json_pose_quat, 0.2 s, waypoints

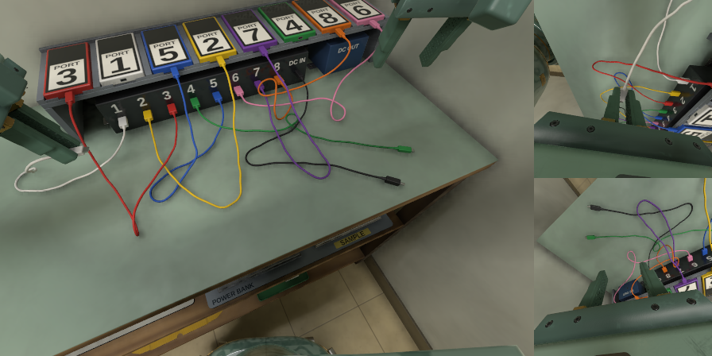R 505 -202 1032, 26 0 -97, 0 100 0, 55. L 422 254 966, 6 -31 -95, 98 19 0, 11. Base. Head -3 57. Camera 198 -3 1222, 54 -3 -84, -5 -100 0
{"right": {"position": [0.505, -0.202, 1.032], "rotation": [0.132, 0.002, 0.991, 0.001], "gripper": 0.055}, "left": {"position": [0.422, 0.254, 0.966], "rotation": [0.123, 0.626, 0.763, -0.104], "gripper": 0.011}, "base": [0.000, 0.000, 0.000], "head": [-0.049, 0.999]}

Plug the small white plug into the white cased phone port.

{"left": {"position": [0.437, 0.248, 0.972], "rotation": [0.144, 0.499, 0.850, -0.085], "gripper": 0.000}, "head": [-0.048, 0.998]}
